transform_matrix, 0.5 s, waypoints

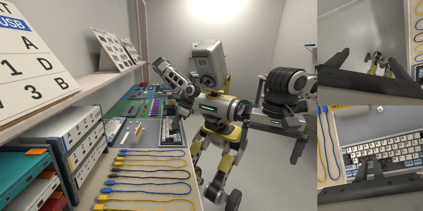R 333 -71 866, 30 -32 -90, -72 -69 0, 17. L 400 340 953, 0 0 -100, 19 -98 0, 110. Base. Camera 865 384 1239, -64 -68 -35, -72 69 -4
right matrix: 0.624 -0.721 0.301 0.333 -0.646 -0.693 -0.320 -0.071 0.439 0.005 -0.898 0.866; gripper: 0.017
left matrix: 0.981 0.195 -0.003 0.400 0.195 -0.981 -0.004 0.340 -0.003 0.003 -1.000 0.953; gripper: 0.110
base: 0.000 0.000 0.000

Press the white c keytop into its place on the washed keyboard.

right matrix: 0.618 -0.726 0.300 0.333 -0.653 -0.687 -0.318 -0.069 0.437 0.001 -0.899 0.857; gripper: 0.014
left matrix: 0.981 0.195 -0.003 0.400 0.195 -0.981 -0.004 0.340 -0.003 0.004 -1.000 0.953
